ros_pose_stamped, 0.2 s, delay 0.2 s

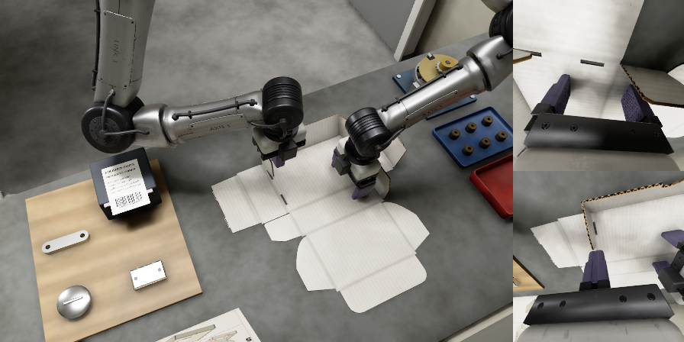R 283 -107 98, 0 0 -100, 1 100 0, 0. L 355 51 15, 0 0 -100, 100 -2 0, 83. Base. Camera 715 -377 866, -46 24 -85, 43 90 2
right_pose: {position: {x: 0.2835, y: -0.1073, z: 0.0984}, orientation: {x: 0.004, y: 1.000, z: 0.002, w: 0.001}}
right_gripper: {position: 0.0000}
left_pose: {position: {x: 0.3546, y: 0.0515, z: 0.0148}, orientation: {x: 0.713, y: 0.701, z: -0.001, w: 0.001}}
left_gripper: {position: 0.0833}
base: {forward: 0.0000, left: 0.0000, turn_left: 0.000}

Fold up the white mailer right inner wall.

right_pose: {position: {x: 0.2891, y: -0.2008, z: 0.0910}, orientation: {x: 0.004, y: 1.000, z: 0.000, w: 0.000}}
left_pose: {position: {x: 0.3545, y: 0.0514, z: 0.0059}, orientation: {x: 0.713, y: 0.702, z: -0.002, w: 0.001}}
left_gripper: {position: 0.0837}
base: {forward: 0.0002, left: 0.0001, turn_left: 0.000}
